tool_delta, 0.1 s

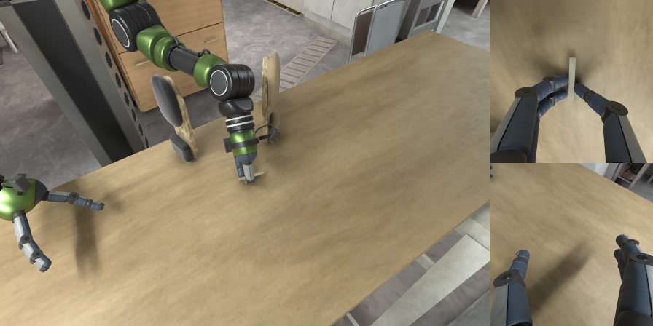R -385 488 269, 71 63 -32, -27 -18 -95, 126, tips 0 -75 146, 12 74 147, -12 74 147. L -31 539 437, 0 100 0, 24 -1 -97, 9, tips 0 13 146, 12 -13 147, -12 -13 147. Camera 1416, -5 75 66, 100 7 0

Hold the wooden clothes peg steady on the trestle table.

R500500500 L500499501500500500491t500494500i500506500m500506500
